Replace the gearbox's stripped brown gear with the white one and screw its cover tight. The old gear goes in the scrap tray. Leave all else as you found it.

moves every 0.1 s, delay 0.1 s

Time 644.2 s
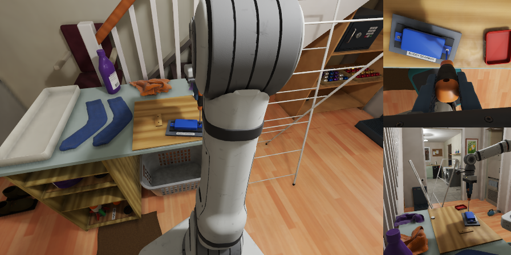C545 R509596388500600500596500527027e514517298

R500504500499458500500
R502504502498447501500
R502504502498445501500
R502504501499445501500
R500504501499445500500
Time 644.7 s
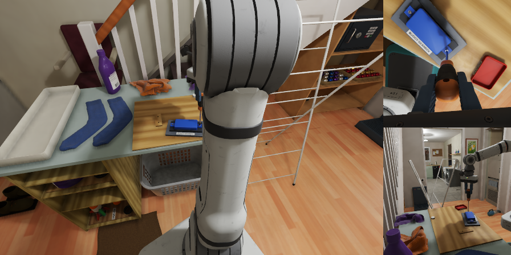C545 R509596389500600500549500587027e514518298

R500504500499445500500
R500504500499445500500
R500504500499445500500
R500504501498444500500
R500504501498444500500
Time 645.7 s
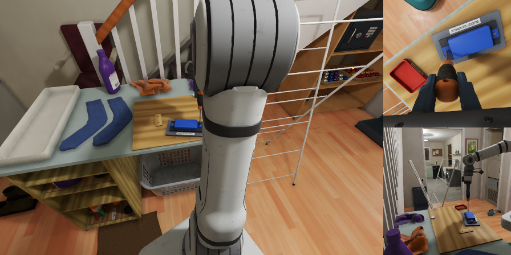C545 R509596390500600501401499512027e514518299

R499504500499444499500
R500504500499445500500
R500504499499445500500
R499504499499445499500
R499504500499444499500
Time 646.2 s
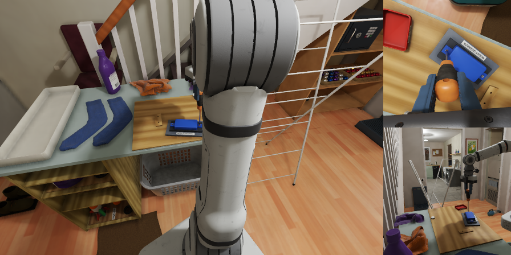C545 R508596389500600501436500423027e513518299

R501504499499444500500
R500504499499445500500
R501504498500449500500
R500504499500466499500
hold
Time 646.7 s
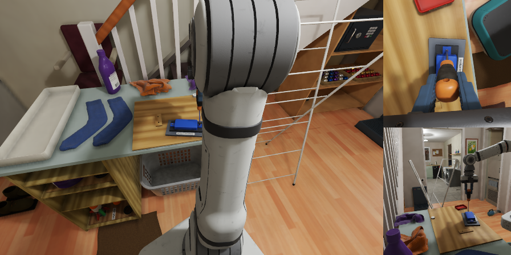C545 R508596389500600500523501403027e513518298

hold
hold
R500500500
R501497500500503500500
R501496501500521500500
R500497502500541499500
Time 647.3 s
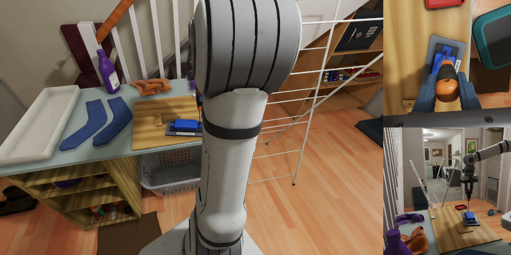C545 R508595389500600500523500403027e513517298

R500499503500552499500
R500500501501554499500
R502500500501554500500
R501500500501554500500
R502500502500554500500
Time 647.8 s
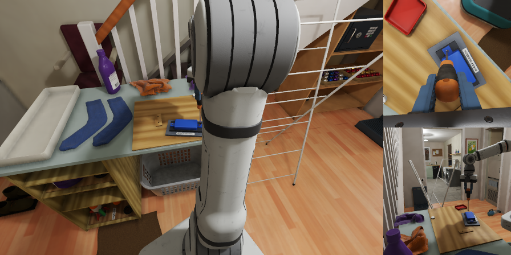C545 R508595389500600500435501424027e513518298

R502500501500554500500
R500500500501554499500
R500500499501554499500
R502499499501554500500
R502500499501555500500
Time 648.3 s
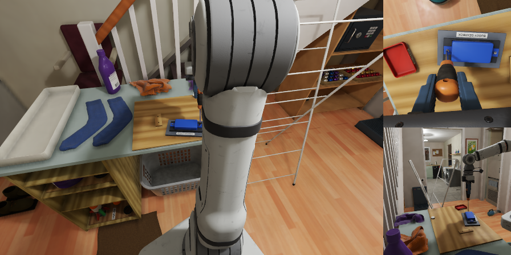C545 R509595390501600500401501511027e514518299

R502500500500555500500
R501500500500554500500
R500500499501554499500
R500499497501554499500
R501499498501554500500
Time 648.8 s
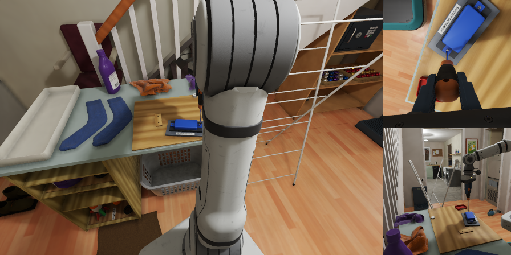C545 R509595389501600500455500589027e514518298

R501500499501554500500
R498500498501554499500
R498499498501554499500
R500499499501555500500
R500500499501555500500
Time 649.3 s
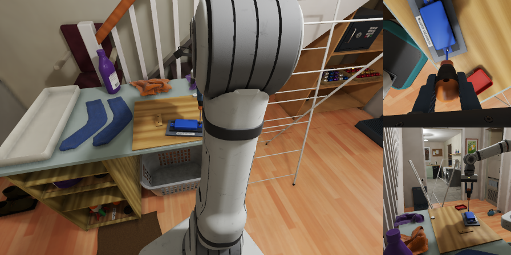C545 R509595388501600501550499587027e514517297

R499500500500554500500
R499500500500550500500
R500504501500532500500
R500507500500509500500
R500505500500480500500
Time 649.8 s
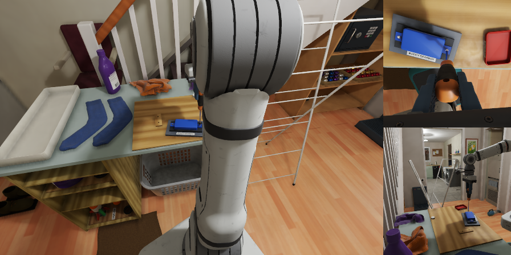C545 R509596388500600500596500527027e514517298

R501504499500458500500
R500504501499448500500
R501504501499445500500
R501504501499444500500
R502504501499445501500
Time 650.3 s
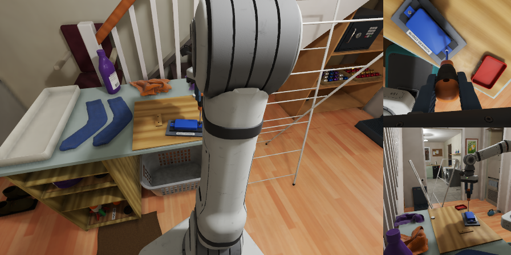C545 R509596389501600500549499587027e514517298

R500504500499445500500
R500504501499445500500
R500504501499444500500
R500504502498444500500
R500504502498445500500
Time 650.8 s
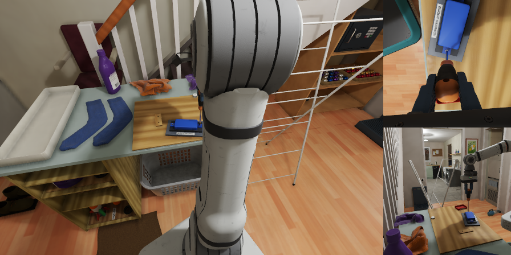C545 R509596389500600501455499589027e514518298

R500504500499445500500
R500504500499444500500
R500504500499444500500
R498504501498445499500
R499504500499445499500
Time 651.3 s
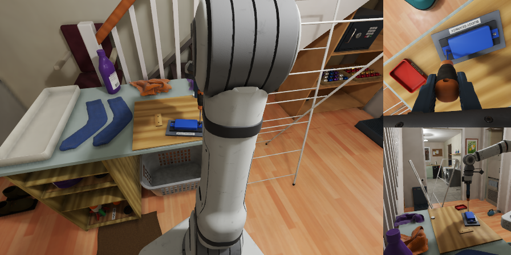C545 R509596390499600501401499511027e514518299

R498504500499444499500
R500504499499444500500
R500504499499445500500
R500504499499445500500
R499504499499445499500
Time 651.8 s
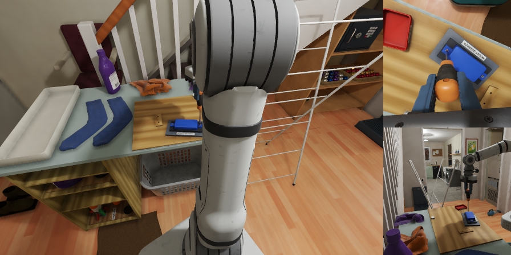C545 R508596390499600501436500424027e513518299

R499504499499444499500
R501504500499444500500
R501504500499448500500
R501504499500467500500
R500504499501486499500
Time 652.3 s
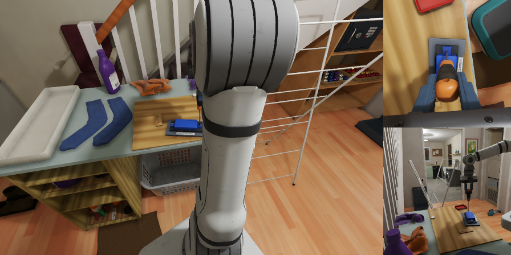C545 R508596389500600500523500403027e513518299

hold
hold
R500500500
R500497501500503499500
R500496501500522499500
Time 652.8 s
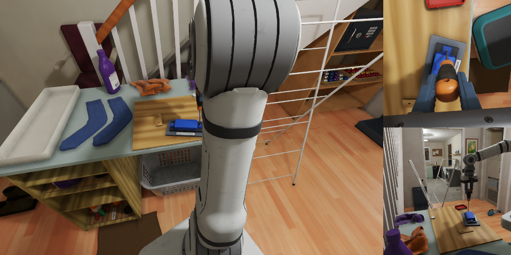C545 R508596389500600500528500404027e513518298

R500497501501542499500
R501499501501552500500
R501500501501553500500
R501500502500554500500
R501500501500554500500
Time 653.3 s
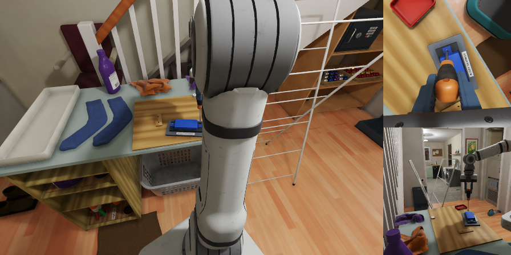C545 R508595389500600501452501412027e513518298

R502500501500554500500
R501500499501554499500
R501500500501554499500
R502500499501554500500
R502500499501555500500
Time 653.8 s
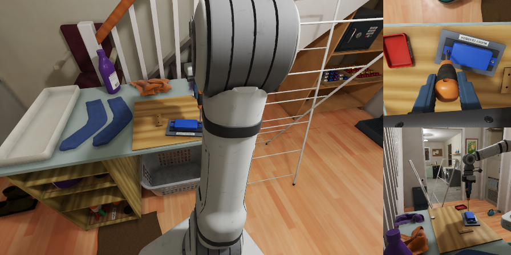C545 R509595390501600500400501492027e514518298

R502499500500555500500
R501499500500554500500
R501500499501554500500
R500500498501554499500
R499500498501554499500
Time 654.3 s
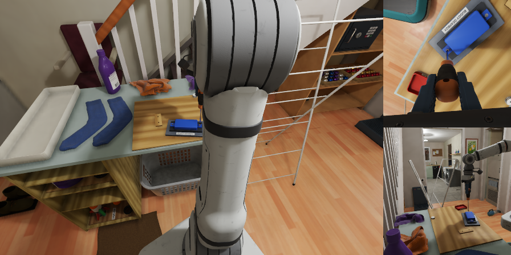C545 R509595389500600500439500579027e514518298

R501500500500554500500
R500499498501554500500
R499499499501554499500
R498500498501554499500
R500500499501555500500
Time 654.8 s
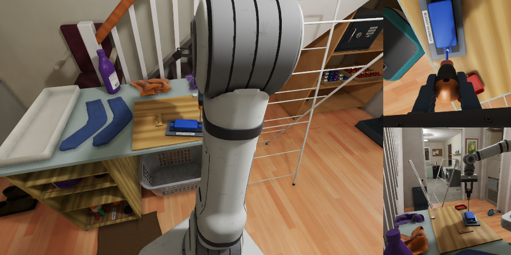C545 R509595389501600500531499595027e514517298

R500500499501555500500
R500499500500554500500
R499500500500550500500
R498504501500532499500
R498507500500509499500
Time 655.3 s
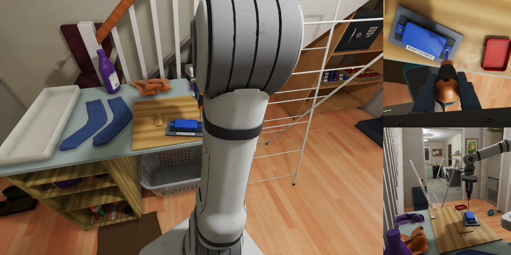C545 R509595388500600500595500531027e513517298

R500506500500480500500
R502504499500458501500
R502504500499448501500
R501504500499445500500
R501504501499444500500
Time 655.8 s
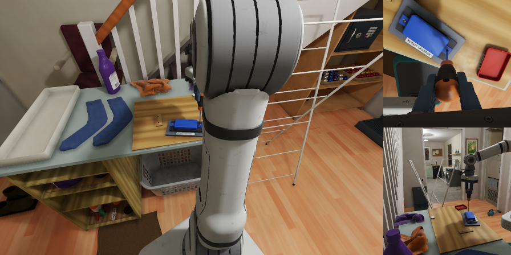C545 R509596388500600501566499575027e514517298

R501504500499445500500
R500504502498445500500
R500504502498444500500
R500504502498444500500
R501504501499445501500
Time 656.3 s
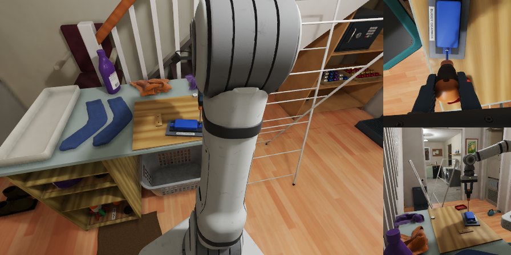C545 R509596389501600500463500593027e514518299

R501504501499445501500
R500504500499445500500
R500504501499445500500
R500504500499444500500
R500504500499444500500
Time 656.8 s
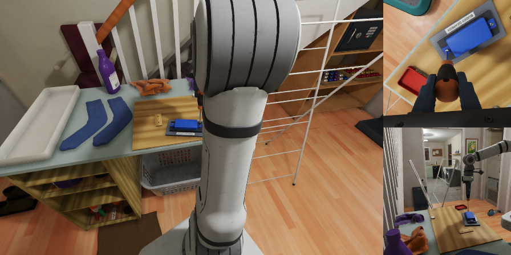C545 R509596390499600501402499521027e514518299

R498504500499445499500
R498504500499445499500
R498504500499444499500
R500504499499444500500
R500504499499445500500
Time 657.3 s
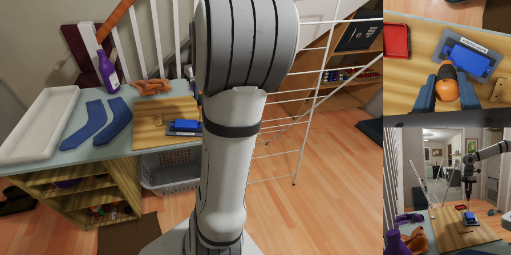C545 R508596390500600501422501437027e513518299

R500504499499445500500
R500505499499444500500
R500505499499444500500
R500505500499448500500
R501505499500467500500
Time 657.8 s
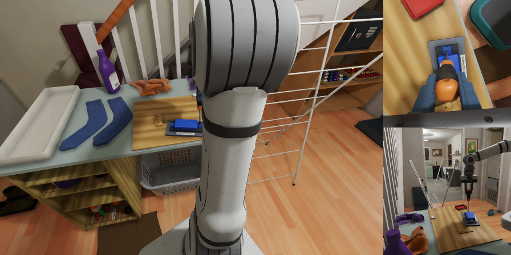C545 R508596389500600500509500400027e513518299

R501505499500487500500
hold
hold
R500500500
R500497500500503499500
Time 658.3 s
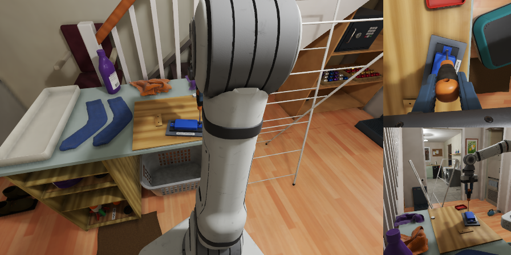C545 R508596389500600501528501404027e513518298

R500496501500521499500
R500497502500541499500
R500499502500551499500
R501500500501554500500
R501500500501554500500
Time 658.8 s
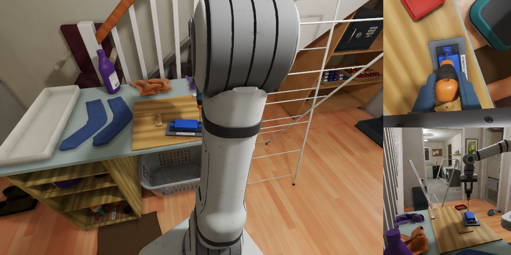C545 R508595389501600500470500405027e513518298

R502500500501554500500
R500500502500554499500
R500500501500554499500
R502500500501554500500
R502500499501555500500
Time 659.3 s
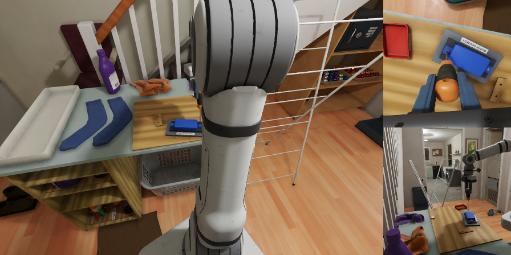C545 R508595390501600500404501472027e514518299

R502499498501555500500
R502500500500554500500
R502500499501554500500
R500500499501554499500
R499500498501554499500
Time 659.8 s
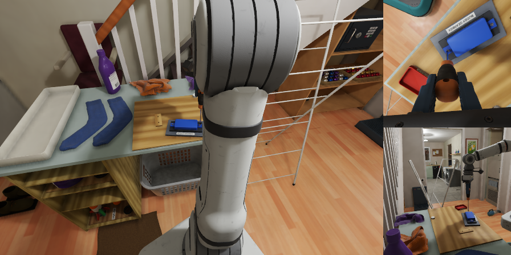C545 R509595389500600500424500565027e514518298

R501500500500554500500
R501500499501554500500
R500499498501554500500
R498499498501554499500
R499499500500555499500
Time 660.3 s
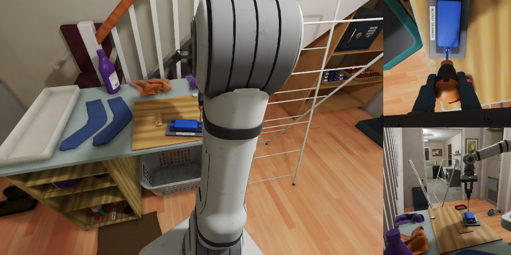C545 R509595388500600500512500599027e514517297

R500500500500555500500
R500500499501554500500
R498500499501554499500
R498500499501550499500
R500504499501532500500
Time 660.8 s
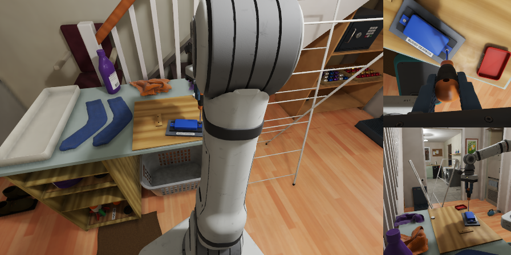C545 R509595388501600500590499545027e514517297

R500506500500509500500
R500505501499481500500
R500504501499458500500
R502504501499447501500
R502504501499445501500
